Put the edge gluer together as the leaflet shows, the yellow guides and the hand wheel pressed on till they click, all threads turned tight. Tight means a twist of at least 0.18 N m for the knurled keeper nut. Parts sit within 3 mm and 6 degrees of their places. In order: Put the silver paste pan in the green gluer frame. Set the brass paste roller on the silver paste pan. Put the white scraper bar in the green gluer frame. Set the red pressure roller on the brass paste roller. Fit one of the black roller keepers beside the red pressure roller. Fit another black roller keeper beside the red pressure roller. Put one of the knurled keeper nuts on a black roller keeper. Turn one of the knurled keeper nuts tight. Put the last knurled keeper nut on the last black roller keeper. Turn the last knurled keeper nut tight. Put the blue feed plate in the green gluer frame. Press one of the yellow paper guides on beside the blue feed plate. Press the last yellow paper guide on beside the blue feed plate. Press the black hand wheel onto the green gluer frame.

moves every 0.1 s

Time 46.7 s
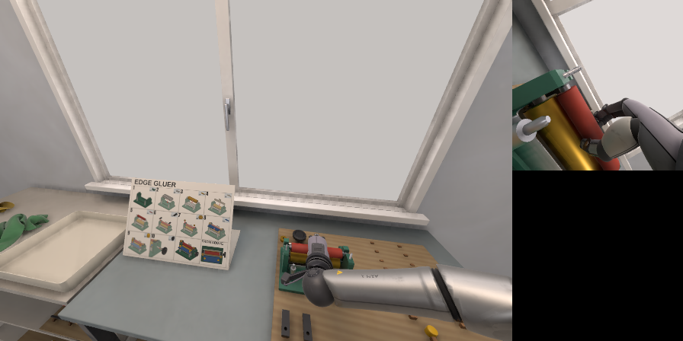C526 R548620348532581549514445583024t513520604i520556605m505557605r492536547e585556272 E509526

E465546
E444573
E435585
E444574
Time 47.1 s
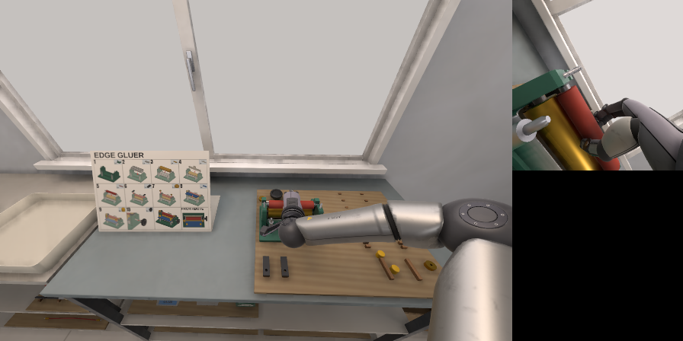C540 R526614356523581553499445584024t513520604i520556605m505557605r492536547e576551288 E499539

hold
hold
R499499499
hold
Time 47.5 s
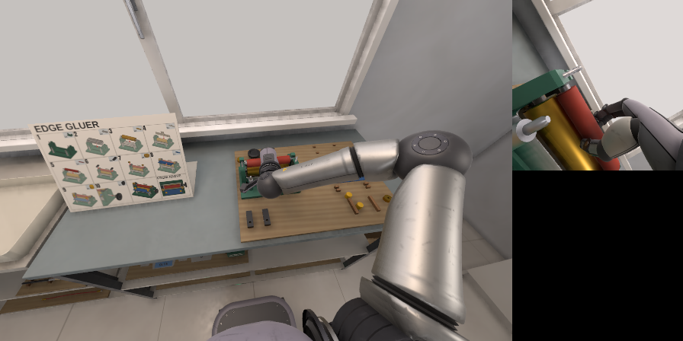C549 R511611360517581556489445583024t513520604i520556605m505557605r492536547e568548298 E492548

hold
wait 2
R499500499t501516496i499493498m500493498
R499499499t500503500i500499500m500499500
Rt500499500i500501500m500501500
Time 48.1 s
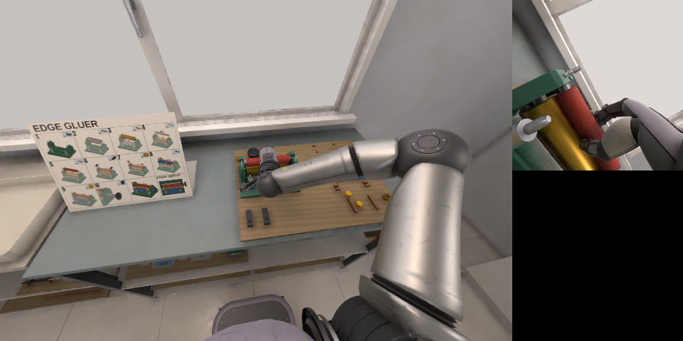C549 R511611360517581556489445583026t513518605i520557606m506557606r492536547e568548298 E492549

Rt500498500i500502500m500502500
Rt500497500i500503500m500503500
Rt500495500i500506500m500506500r500499501
Rt500497500m500504500r500499504
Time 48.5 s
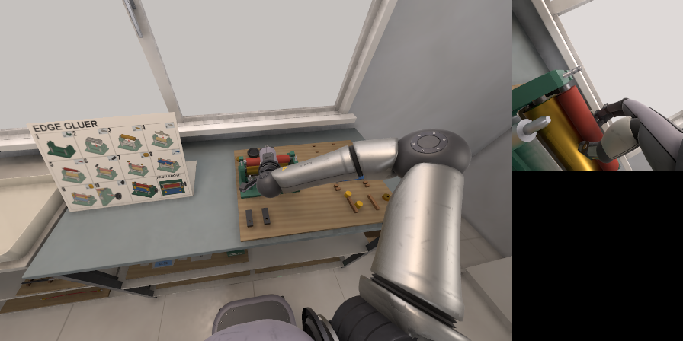C549 R511611360517581556489445583035t513515605i520562606m506562606r492535548e568548298 E492549

Rt500499500r500499504
Rr500499505
Rr500499505
R498496497t500501500
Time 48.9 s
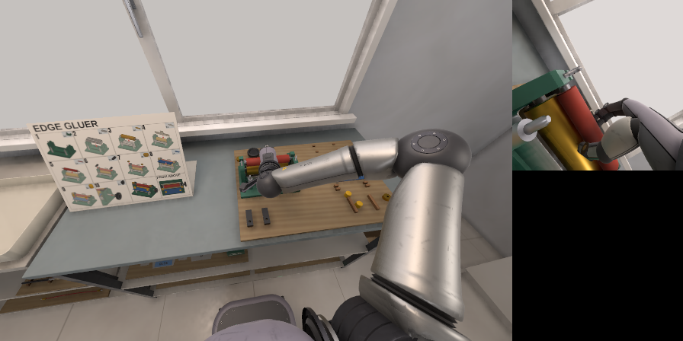C549 R511611360517581556489445583036t513514605i520562606m506563606r492534554e568548298 E492549

R496486491
R494478483499501501500t500502500e506492493
R494476476494501502500t500501500i500499500e510489489
R495482469486500504500e514488485
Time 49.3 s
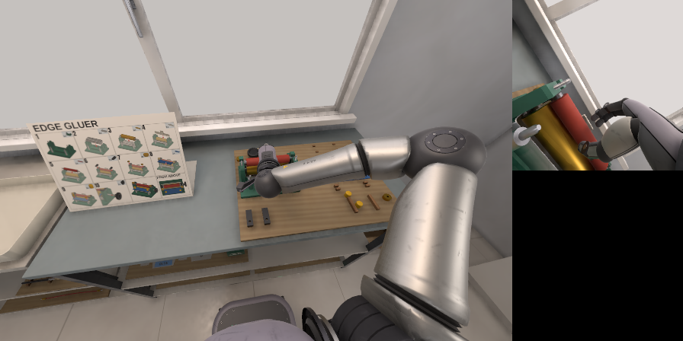C549 R509605355516583553490447585035t513516605i520563606m506563606r492534555e570546297 E492549

R497494462474500507500e519489482
R498506454464497509500e526495480
R499516446460492510500
R499521444463482508500
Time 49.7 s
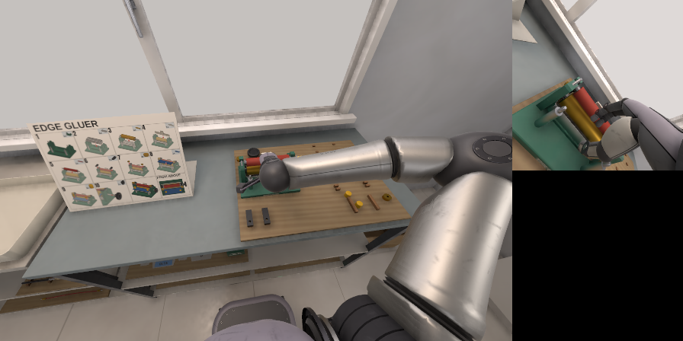C549 R509608339506598520489481598035t513516605i520563606m506563606r492534555e577543291 E492549

R498522449472470504500
R498520457482459502500
R498517465491453500500
R499514471496450500500e530525478
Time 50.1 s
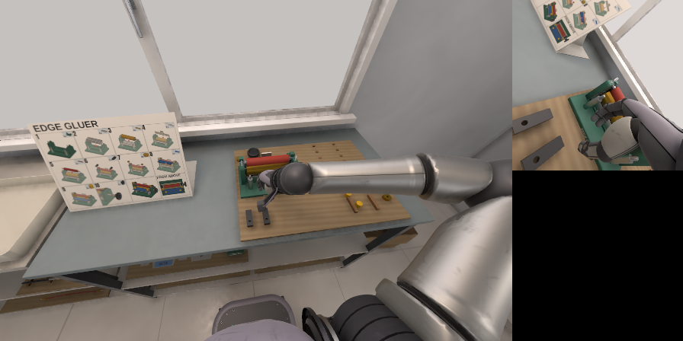C549 R508614325500600500449500586035t513516605i520563606m506563606r492534555e588549283 E492549

R499513474499449500500
R499512477500449500500m500499500
R499511479501449500500
R499511481501450500500
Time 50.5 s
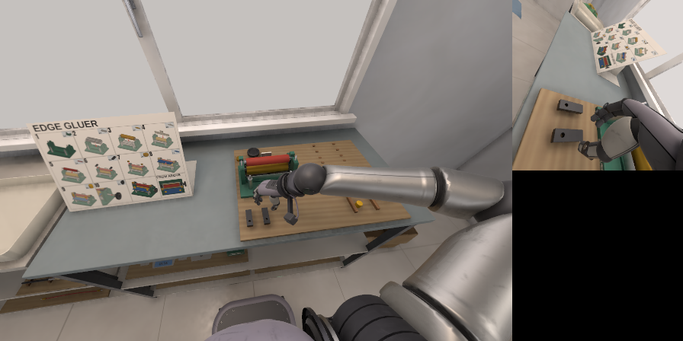C549 R508618317501600500411501546034t513516605i520563606m506562606r492534555e594555278 E492549

R499510482501450501500
R499509483500452501500
R499507486500459501500
R499505489500469501500
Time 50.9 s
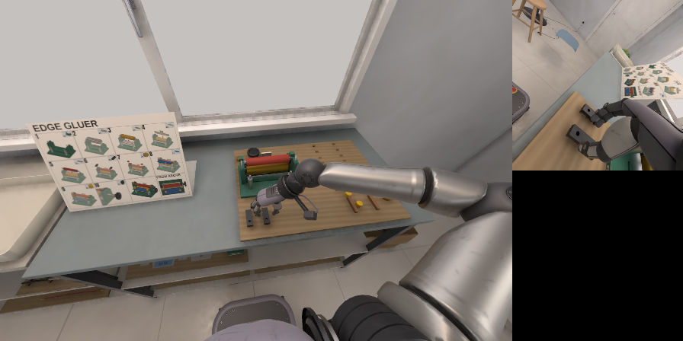C549 R508621312500600500400500498034t513516605i520563606m506562606r492534555e594558280 E492549

R499502493500481500500
R499501496
hold
hold
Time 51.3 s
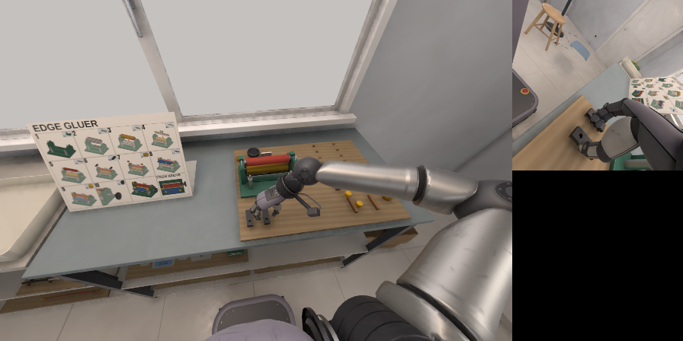C549 R508622311500600500401500486034t513516605i520563606m506562606r492534555e593559282 E492549

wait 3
R499500500
hold
hold
R500508501
R501516501501501500500e502509501
R502522501
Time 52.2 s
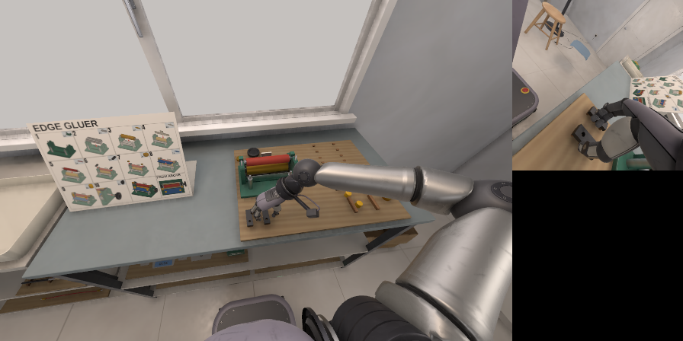C549 R509625312500600500401500487034t513516605i520563606m506562606r492534555e593560283 E492549

R501521501
R500514500
hold
R499503500500500500500
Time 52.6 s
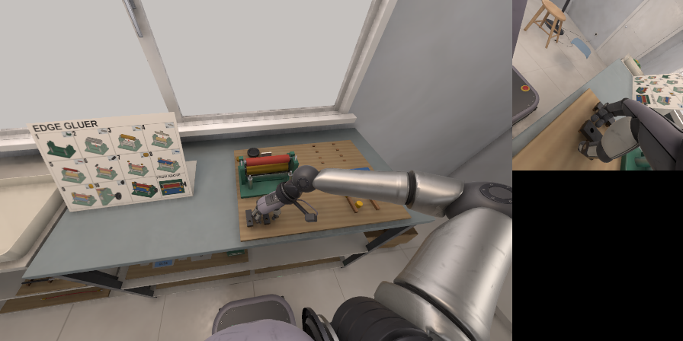C549 R509629312500600501401500487034t513516605i520563606m506562606r492534555e593562283 E492549

Rt500505500i500495500m500495500
R500500500t500513500i500487500m500487500
Ri500487500m500487500
Rt500503499i500497499m500498499
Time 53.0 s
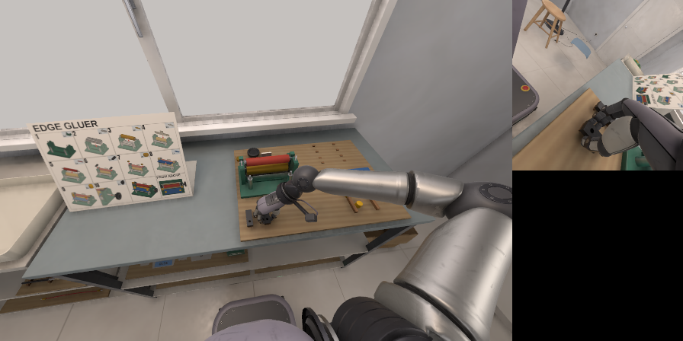C549 R509630312500600500401500487017t513523605i520553606m506553606r492534555e593562283 E492549

R499499499t500507497i499497498m499498497r500500499
Rt501514495i499495497m499495496r500500498
Rt502517495i499492498m499492497r500500497
hold
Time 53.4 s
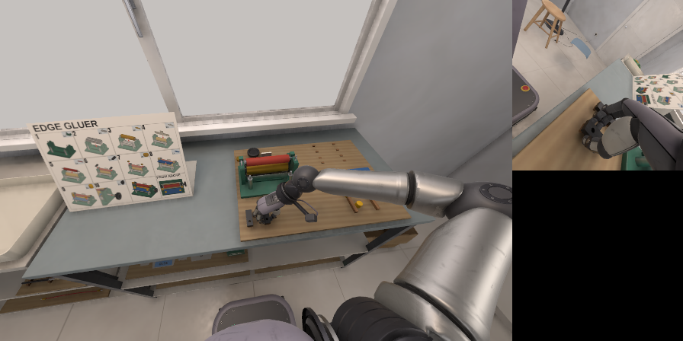C549 R509630312500600500401500487015t513525604i520553605m505553605r492534553e593562283 E492549

Rr500500498
Ri498492497r500500498
Rt501515495r500500498
hold
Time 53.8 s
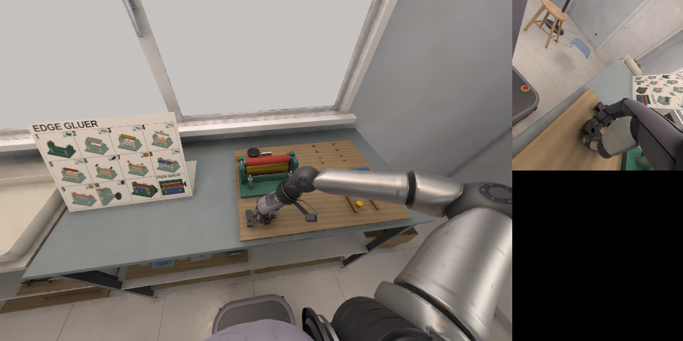C549 R509630312500600500401500487015t513525604i519553605m505553605r492534550e593562283 E492549

Rr500500498
R500493500
R500480501
R505466510r500501498
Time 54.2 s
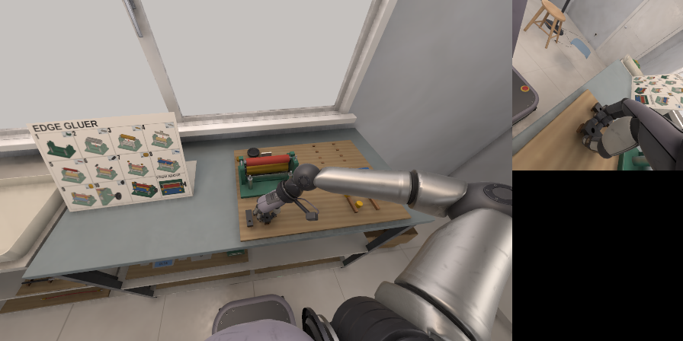C549 R509627312500600501401500487015t513525604i519553605m505553605r492534549e593562283 E492549

R513455524
R523449541
R531447554500499500500
R536448563t501515495r500501500
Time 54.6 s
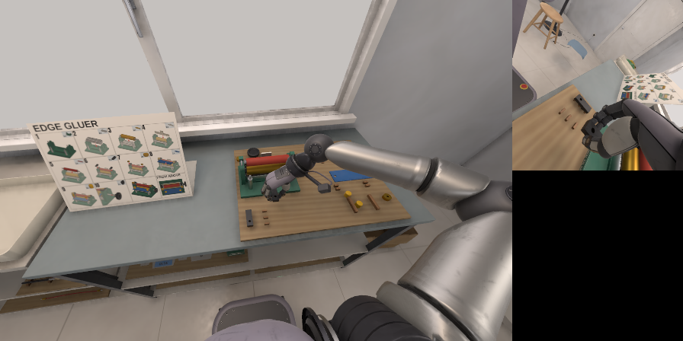C549 R517611325500600501401500487015t513525604i519553605m505553605r492535547e594559281 E492549

R538450568501498500500
R539456570
R540464571501498499500
R536478563
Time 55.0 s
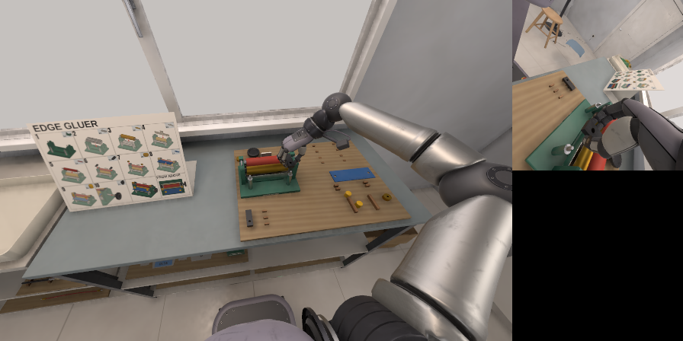C549 R529597347500600501401500485015t512525604i519553605m505553605r492536547e587555287 E492549

R528496549
R517508531
R509510516
hold
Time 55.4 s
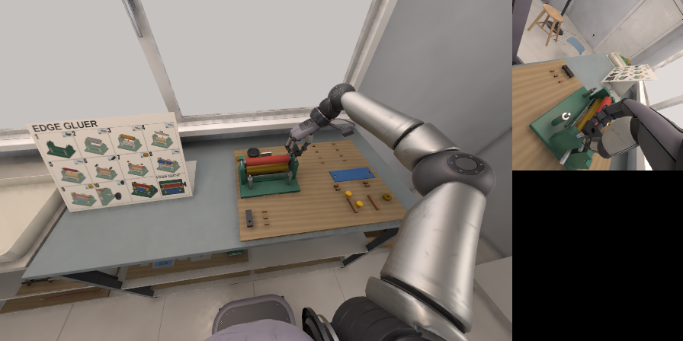C549 R535599358500600501401500484015t512525604i519553605m505553605r492536547e580555293 E492549

hold
hold
hold
R499502499501500500500
R499505498502500500500e505505498
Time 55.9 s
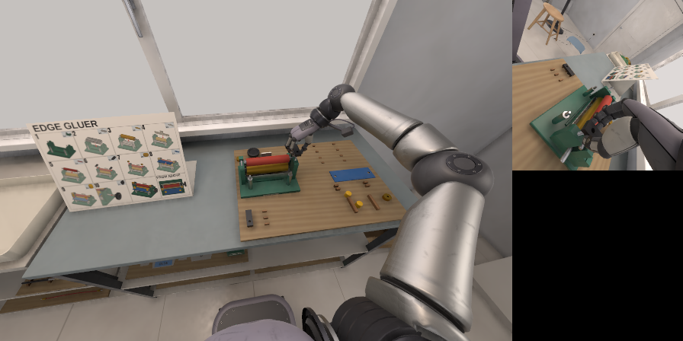C549 R536599358501600502401501484015t512525604i519553605m505553605r492536547e580555294 E492549

R499508498e505507499
R499508498
R499506499t500515495r500501499
hold
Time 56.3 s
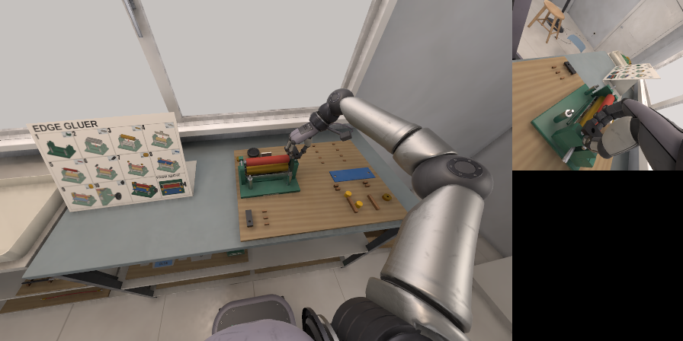C549 R536602358501600503401501484015t512525604i519553605m505553605r492536547e581557293 E492549

hold
hold
R499499499
hold
hold
hold
R499498499
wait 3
R499504499500501500500
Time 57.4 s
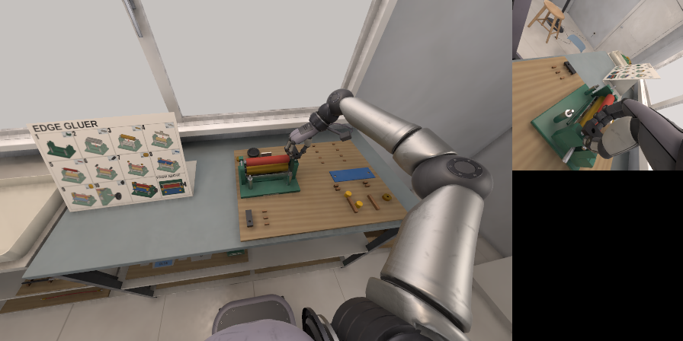C549 R535602358501600503401501484015t511525604i519553605m505553605r492536546e581557293 E492549

R499508499501502500500
R499512499
R499512499501502500500
R499509499500502500500
